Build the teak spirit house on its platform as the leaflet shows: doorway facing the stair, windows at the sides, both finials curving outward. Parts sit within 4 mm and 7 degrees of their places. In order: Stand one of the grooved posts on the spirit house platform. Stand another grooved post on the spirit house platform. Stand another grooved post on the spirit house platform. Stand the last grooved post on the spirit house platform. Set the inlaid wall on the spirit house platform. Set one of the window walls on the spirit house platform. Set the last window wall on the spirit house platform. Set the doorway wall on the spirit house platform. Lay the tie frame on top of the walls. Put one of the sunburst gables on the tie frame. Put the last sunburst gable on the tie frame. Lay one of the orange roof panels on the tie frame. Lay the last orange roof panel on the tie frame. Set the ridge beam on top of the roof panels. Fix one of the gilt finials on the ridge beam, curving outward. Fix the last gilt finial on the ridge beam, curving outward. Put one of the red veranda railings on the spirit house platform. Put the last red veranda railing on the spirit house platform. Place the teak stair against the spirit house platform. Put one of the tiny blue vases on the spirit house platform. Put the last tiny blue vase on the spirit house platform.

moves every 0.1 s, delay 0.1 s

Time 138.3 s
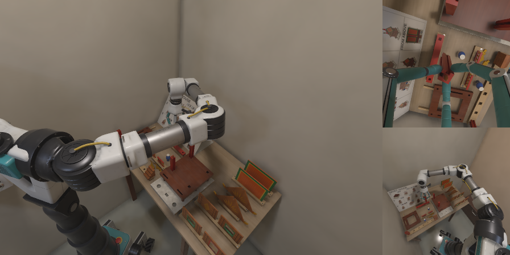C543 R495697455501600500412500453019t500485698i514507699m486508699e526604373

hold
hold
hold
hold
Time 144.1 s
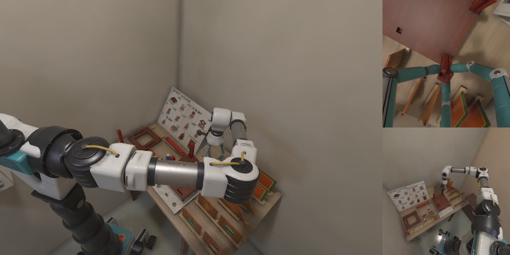C543 R540704409499600499574501567019t500485699i514507699m486508699e537609323

R499504499
R498504499
R498504499
R498505499
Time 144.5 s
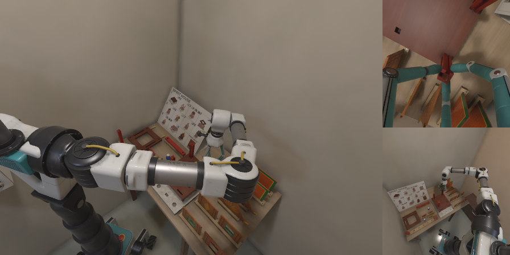C543 R540706409499600499575501567019t500485699i514507699m486508699e537609324

R499504499
hold
hold
Rt500504499i484496495m515496495
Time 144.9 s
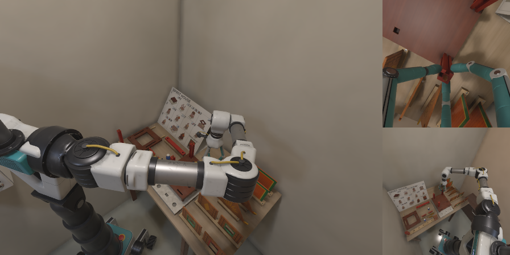C543 R540708409499600499575501567019t500485699i514507699m486508699e537609324

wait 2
Rt500502500i492498498m508498498
Rt500499500i500499500m501500500
Ri501500500m499501500
Rt500498500i501501500m499501500
Rt500498500i501502500m498501500
Rt500497500i502502500m498502500
Rt500495500i505504500m495503500
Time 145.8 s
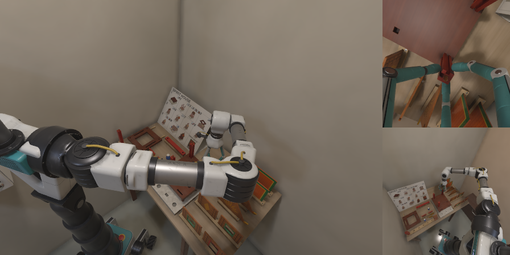C543 R540708409499600499575501567024t500482699i516509700m484509699e537609324

Rt500495500
Ri503502500
hold
R498493499t500499501
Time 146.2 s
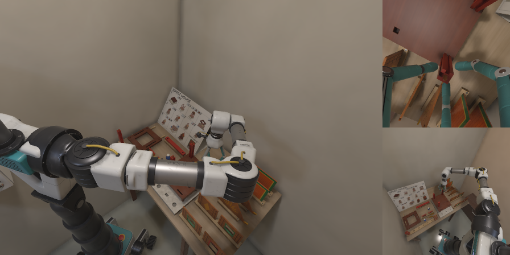C543 R540708409499600499575501567035t500476699i521512700m479512699e537609324

R498484499
R498476500
R498473500
R498478500
